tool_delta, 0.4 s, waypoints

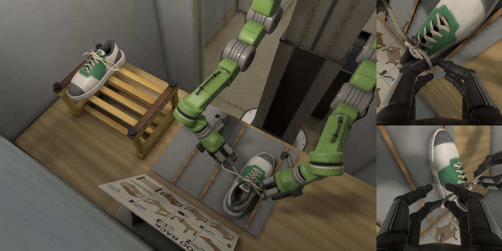R 97 911 367, 51 79 -35, 48 -60 -64, 23, tips 18 -20 147, 18 19 147, -18 8 146, -18 -2 141. L 230 911 249, -42 91 -6, 90 42 13, 0, tips 18 2 143, 18 -9 144, -18 -19 146, -18 20 146. Base. Camera 1024, -4 87 49, 100 4 0

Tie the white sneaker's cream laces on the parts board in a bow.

R500500500500500500501t500500500i500500500m500489494r500504498 L500494500517523544500t500496498i500511495m500500500r500500500 B500500500
